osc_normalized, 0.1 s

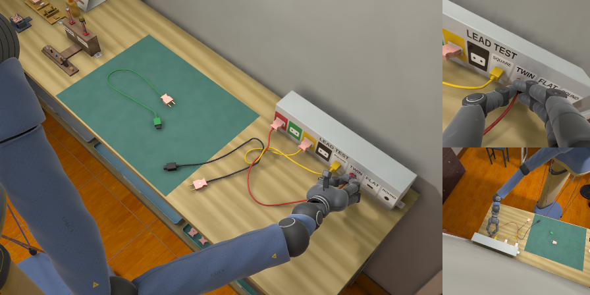R 161 -1029 58, 66 -58 -49, -49 -82 31, 0, tips 0 -10 174, 15 2 171, -15 15 177. Base. Camera -528 -655 1261, 56 -1 -83, -2 -100 0

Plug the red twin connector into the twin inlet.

[0.000, 0.000, 0.000, 0.000, 0.000, 0.000, 1.00, 0.000, 0.000, 0.000, 0.000, 0.000, 0.000, 0.000, 0.000, 0.000, 0.000, 0.000, 0.000]
